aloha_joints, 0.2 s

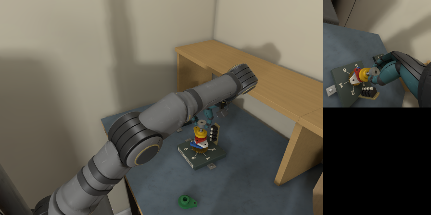R joints 9 41 25 52 20 96 -104, 519 122 137, 7 2 -100, -42 91 -1, 23, tips 13 20 104, 20 55 105, 5 56 105. Torso joints 455. Base. Camera 166 -340 584, 35 76 -55, 89 -44 -4
[0.160, 0.716, 0.428, 0.899, 0.356, 1.671, -1.824, 0.28, 0.013, 0.020, 0.104, 0.020, 0.055, 0.105, 0.005, 0.056, 0.105, 0.455, 0.000, 0.000, 0.000]

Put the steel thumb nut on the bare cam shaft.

[0.086, 0.876, 0.426, 0.636, 0.299, 1.880, -1.836, 0.10, 0.014, 0.034, 0.101, 0.019, 0.050, 0.104, 0.005, 0.049, 0.103, 0.455, 0.000, 0.000, 0.000]
